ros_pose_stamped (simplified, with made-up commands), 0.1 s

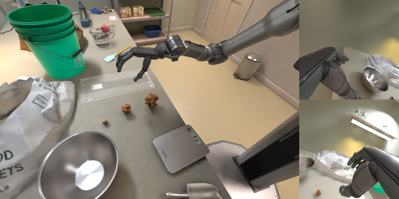R 698 -420 245, 64 19 -75, 77 -22 60, 69, tips 18 12 148, 25 99 149, 5 99 149, -15 100 145, -33 102 130. L 654 216 343, 37 -74 -56, -90 -43 -3, 114, tips 18 13 147, 25 -124 148, 5 -124 149, -15 -125 145, -33 -123 122. Camera 756 107 652, -20 -64 -74, -96 26 4
right_pose: {position: {x: 0.6978, y: -0.4204, z: 0.2449}, orientation: {x: 0.710, y: 0.609, z: 0.323, w: 0.146}}
right_gripper: {position: 0.0688}
right_thumb: {thumb_x: 0.0181, thumb_y: 0.0124, thumb_z: 0.1483}
right_index: {index_x: 0.0249, index_y: 0.0988, index_z: 0.1495}
right_middle: {middle_x: 0.0048, middle_y: 0.0991, middle_z: 0.1492}
right_ring: {ring_x: -0.0148, ring_y: 0.0997, ring_z: 0.1447}
right_little: {little_x: -0.0329, little_y: 0.1017, little_z: 0.1301}
left_pose: {position: {x: 0.6539, y: 0.2157, z: 0.3430}, orientation: {x: 0.744, y: -0.477, z: 0.402, w: 0.241}}
left_gripper: {position: 0.1142}
left_thumb: {thumb_x: 0.0179, thumb_y: 0.0126, thumb_z: 0.1470}
left_index: {index_x: 0.0251, index_y: -0.1241, index_z: 0.1484}
left_middle: {middle_x: 0.0047, middle_y: -0.1245, middle_z: 0.1491}
left_ring: {ring_x: -0.0149, ring_y: -0.1253, ring_z: 0.1447}
left_little: {little_x: -0.0334, little_y: -0.1230, little_z: 0.1224}

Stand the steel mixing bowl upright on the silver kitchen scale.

right_pose: {position: {x: 0.7242, y: -0.3597, z: 0.2202}, orientation: {x: 0.674, y: 0.655, z: 0.304, w: 0.158}}
right_thumb: {thumb_x: 0.0182, thumb_y: 0.0123, thumb_z: 0.1482}
right_index: {index_x: 0.0249, index_y: 0.0987, index_z: 0.1495}
right_middle: {middle_x: 0.0048, middle_y: 0.0992, middle_z: 0.1491}
right_ring: {ring_x: -0.0148, ring_y: 0.0990, ring_z: 0.1447}
right_little: {little_x: -0.0331, little_y: 0.1020, little_z: 0.1298}
left_pose: {position: {x: 0.6538, y: 0.2159, z: 0.3430}, orientation: {x: 0.743, y: -0.477, z: 0.403, w: 0.241}}
